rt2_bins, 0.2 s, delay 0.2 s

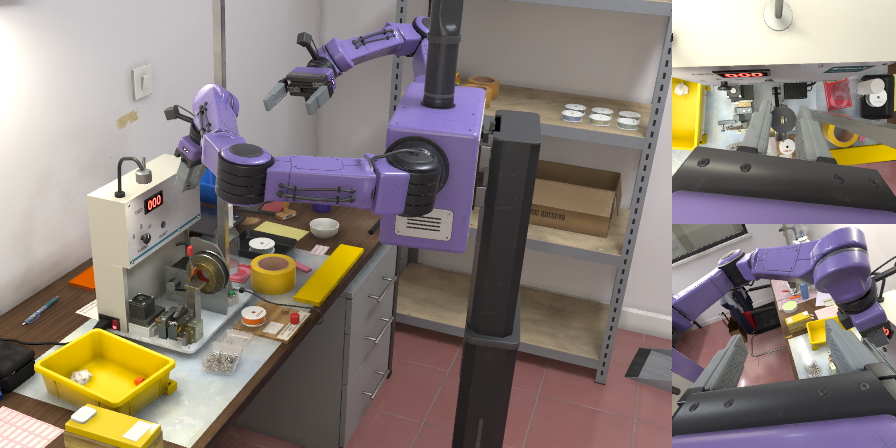R 363 -32 528, 26 92 -30, 95 -30 -10, 94. L 577 20 349, 40 -18 -90, -39 -92 1, 30. Base. Camera -54 1572 1007, 17 -89 -41, -98 -20 4

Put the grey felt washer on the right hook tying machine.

0 128 128 128 128 128 128 0 155 116 143 125 123 125 255 128 128 128
